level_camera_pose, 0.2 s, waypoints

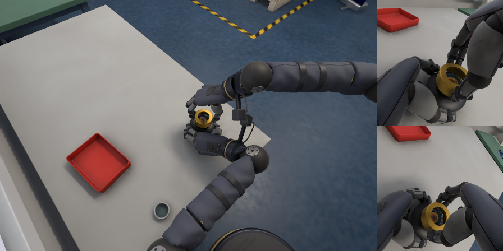R 63 535 351, 0 100 0, -96 0 28, 52, tips 15 13 124, 24 80 126, 6 80 125, -10 43 57, -22 41 51. L 62 587 342, -8 59 80, 99 0 11, 78, tips 15 1 124, 24 -93 125, 6 -92 126, -10 -43 56, -22 -42 51. Camera 1458, 2 86 51, 100 -3 0
R516634338500600500404500528052t500500500i500500500m500500500r500500500l500500500 L515647335492559580599500511078t500500500i500500500m500500500r500500500l500500500

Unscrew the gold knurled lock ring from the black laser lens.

R516632338500600500404500528037t501519497i499490499m500490498r499501499 L516647336492559580599500510077t500502500i500498500m500498500r500501500
